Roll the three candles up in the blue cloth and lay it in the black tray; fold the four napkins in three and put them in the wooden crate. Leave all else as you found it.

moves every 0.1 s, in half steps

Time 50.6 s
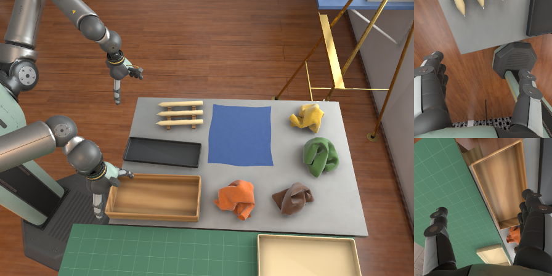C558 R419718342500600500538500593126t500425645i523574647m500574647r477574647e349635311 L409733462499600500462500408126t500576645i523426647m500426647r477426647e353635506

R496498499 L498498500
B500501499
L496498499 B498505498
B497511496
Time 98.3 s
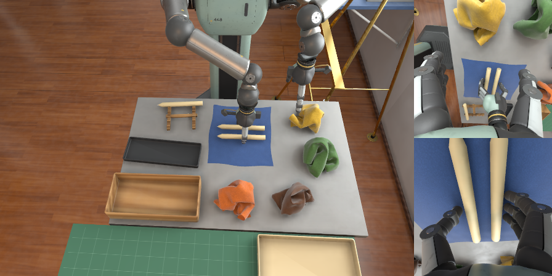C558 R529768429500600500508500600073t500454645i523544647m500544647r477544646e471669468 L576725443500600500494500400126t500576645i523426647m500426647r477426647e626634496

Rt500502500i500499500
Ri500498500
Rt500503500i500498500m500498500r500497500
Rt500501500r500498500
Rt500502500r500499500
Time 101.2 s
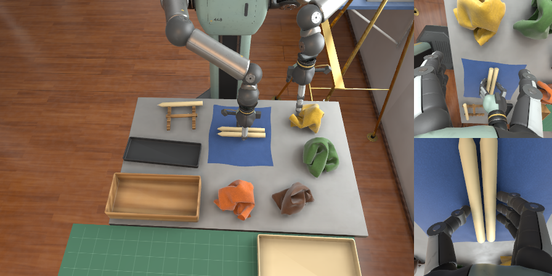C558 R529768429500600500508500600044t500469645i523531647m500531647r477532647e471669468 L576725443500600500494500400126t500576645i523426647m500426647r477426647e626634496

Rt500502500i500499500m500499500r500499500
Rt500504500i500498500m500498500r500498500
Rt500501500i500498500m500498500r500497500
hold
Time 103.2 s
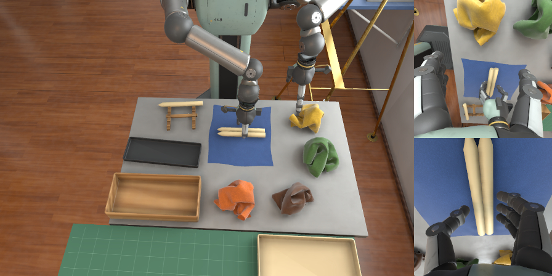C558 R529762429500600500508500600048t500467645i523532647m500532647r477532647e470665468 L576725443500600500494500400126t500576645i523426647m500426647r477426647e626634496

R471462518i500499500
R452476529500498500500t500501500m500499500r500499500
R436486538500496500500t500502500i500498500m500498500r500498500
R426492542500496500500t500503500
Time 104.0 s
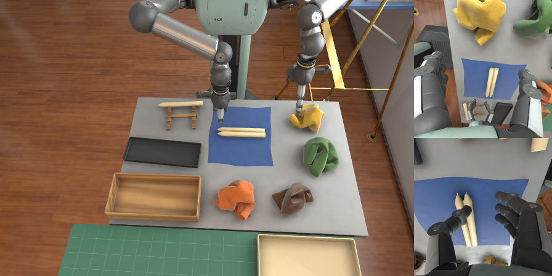C558 R503756444500600500503500600041t500470645i523529647m500529647r477529647e440658473 L576725443500600500494500400126t500576645i523426647m500426647r477426647e626634496

R421496547500498500500t500502500
R423496545502496500500t500506499i500497500m500497500r500497500
R423496547t500502500i500498500
R425496547500496500500t500503500m500499500r500499500e430494540
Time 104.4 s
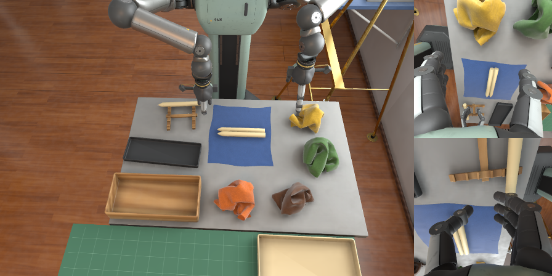C558 R486756454501600500501500600036t500474645i523526646m500527646r477527646e422657480 L576725443500600500494500400126t500576645i523426647m500426647r477426647e626634496

R425496545t500500501i500499500m500499500r500499500
R427496544500498502500t500501500
R430498542502496502500t500505499i500497500m500497500r500497500
R440506538t500501500i500498500m500498500
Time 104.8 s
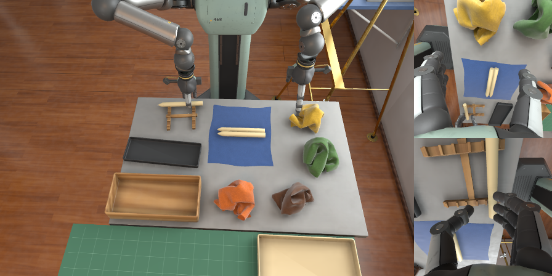C558 R470755463500600500498500600033t500475645i523525646m500526646r477526646e407657490 L576725443500600500494500400126t500576645i523426647m500426647r477426647e626634496

R452512529500498500500t500499500r500498500
R469520518t500498500
R485528511
R494532506
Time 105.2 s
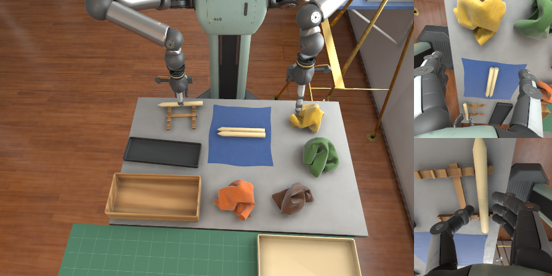C558 R463760467501600500498500600032t500475645i523524646m500524646r477524646e400661495 L576725443500600500494500400126t500576645i523426647m500426647r477426647e626634496

R500530502
R500524500e507508490
R500516502
R500506502
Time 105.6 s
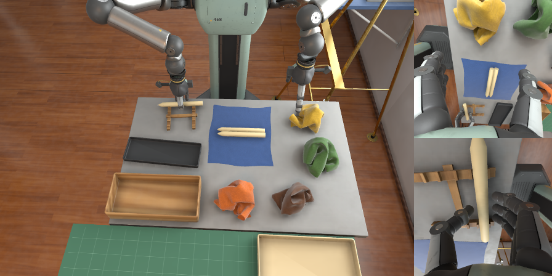C558 R463765467500600500498500600033t500474645i523524646m500524646r477524646e401663493 L576725443500600500494500400126t500576645i523426647m500426647r477426647e626634496

hold
hold
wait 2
R502498502
hold
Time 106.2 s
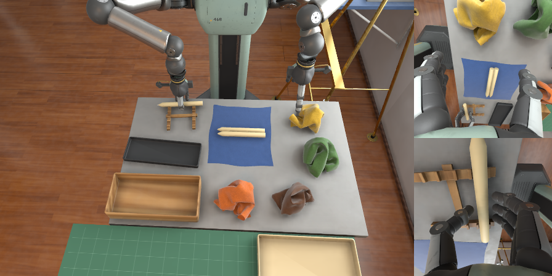C558 R463766468500600500498500600033t500474645i523524646m500524646r477524646e401664493 L576725443500600500494500400126t500576645i523426647m500426647r477426647e626634496

R502500502
hold
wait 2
Rt500503500i500497500m500497500r500497500
Rt500507500i500493500m500494500r500493500
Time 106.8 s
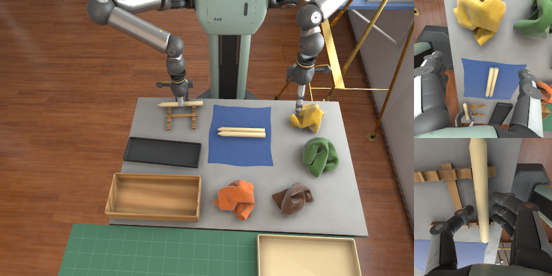C558 R463766468500600500498500600030t500475645i523523646m500523646r477523646e401664493 L576725443500600500494500400126t500576645i523426647m500426647r477426647e626634496

Rt500510500i500495500m500491500r500496500
Rt500504500i500495500m500495500r500495500
Rt500505500i500495500m500495500r500495500
Rt500499500m500501500
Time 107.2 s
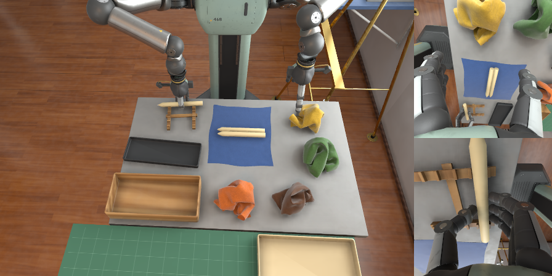C558 R463766468500600500498500600018t500481645i523517647m500517647r477517647e401664493 L576725443500600500494500400126t500576645i523426647m500426647r477426647e626634496

Rt500504499i500499500m500498500r500500499
Rt500508497i500498499m500497499r500499499
Rt500512495i500497498m500494498r500497498
Rt500511496i500496498m500495498
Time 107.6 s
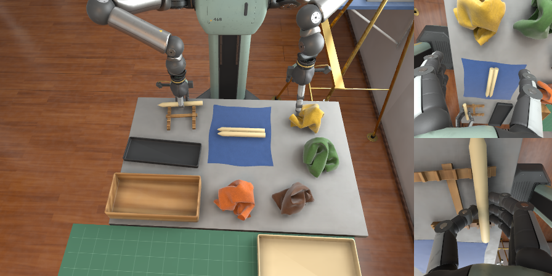C558 R463766468500600500498500600017t500483644i523517647m500517647r477517646e401664493 L576725443500600500494500400126t500576645i523426647m500426647r477426647e626634496

Ri500495498m500494498r500495499
Ri500494498
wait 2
R500488502
R500478502
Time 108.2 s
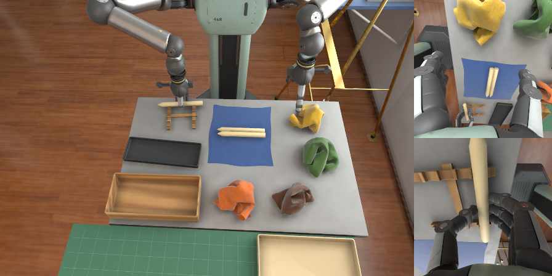C558 R463765468500600500498500600016t500483644i523517646m500517647r477517646e401663493 L576725443500600500494500400126t500576645i523426647m500426647r477426647e626634496

R500466502
R504458500
R516458493
R531464484
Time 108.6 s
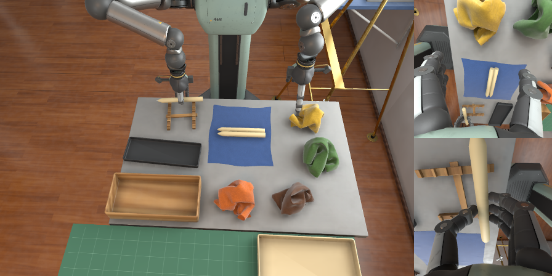C558 R464757467500600500498500600016t500483644i523517646m500517647r477517646e401659495 L576725443500600500494500400126t500576645i523426647m500426647r477426647e626634496

R552478471500502500500
R570488460500504500500e569484450
R578494457e579486447
R578496457500504500500
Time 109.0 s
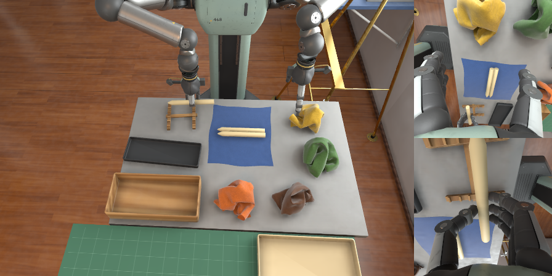C558 R478754459500600500499500600016t500483644i523517646m500517647r477517646e415655485 L576725443500600500494500400126t500576645i523426647m500426647r477426647e626634496

R578496457500504500500
R578498457500504500500
R579496455
R577496455498504500500
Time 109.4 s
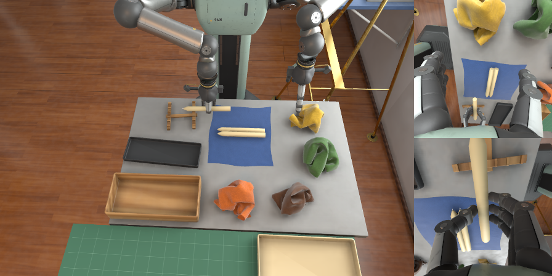C558 R495754449500600501502499600016t500483644i523517646m500517647r477517646e432656476 L576725443500600500494500400126t500576645i523426647m500426647r477426647e626634496

R577496455
R578498457498504498500e585502479
R578496457
R578496457498504500500
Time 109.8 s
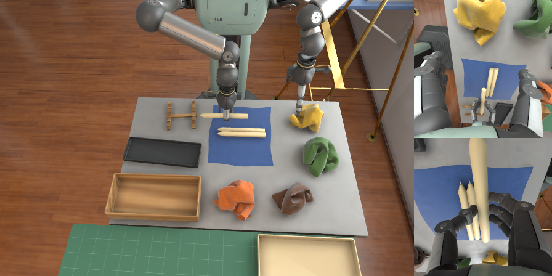C558 R513753439500600500505500600016t500483644i523517646m500517647r477517646e451656471 L576725443500600500494500400126t500576645i523426647m500426647r477426647e626634496

R574498460
R568502462500504500500
R550510471
R531520482
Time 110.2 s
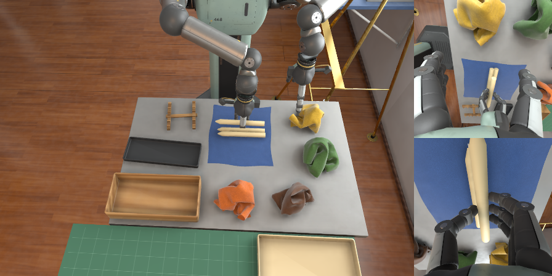C558 R527754430499600501507499600016t500483644i523517646m500517647r477517646e469660470 L576725443500600500494500400126t500576645i523426647m500426647r477426647e626634496

R514526491
R502528500498500498500
R498524502
R498516502
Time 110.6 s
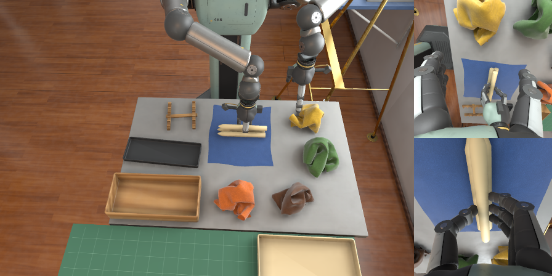C558 R529760429500600500507500600016t500483644i523517646m500517647r477517646e471664469 L576725443500600500494500400126t500576645i523426647m500426647r477426647e626634496

R498508502
hold
hold
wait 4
R496498502
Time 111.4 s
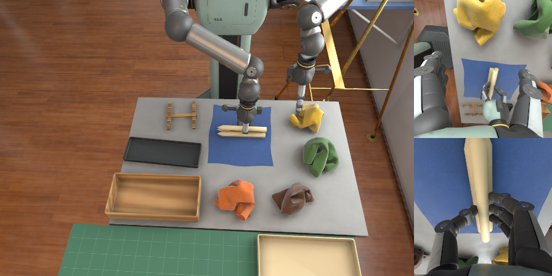C558 R529762429500600500507500600016t500483644i523517646m500517647r477517646e471665468 L576725443500600500494500400126t500576645i523426647m500426647r477426647e626634496

hold
hold
hold
R498500502
R498504502
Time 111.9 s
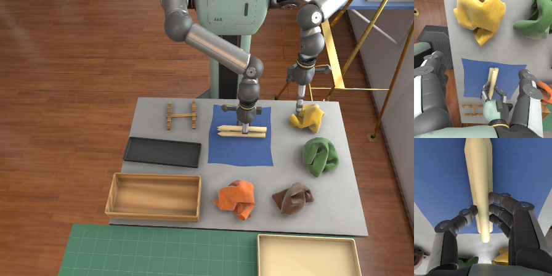C558 R529762429500600500508500600016t500483644i523517646m500517647r477517646e470665468 L576725443500600500494500400126t500576645i523426647m500426647r477426647e626634496

R498508504
R498508502
R498506502
R498504502
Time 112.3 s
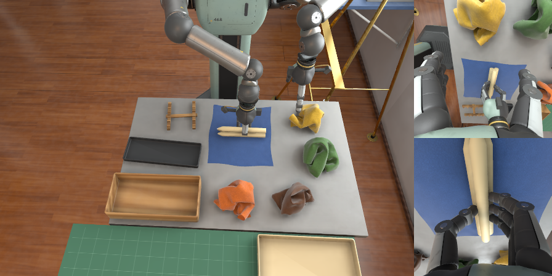C558 R529764429500600500508500600016t500483644i523517646m500517647r477517646e471666468 L576725443500600500494500400126t500576645i523426647m500426647r477426647e626634496

R498502502
R498500502
Rt500509497m500493498r500494498
hold
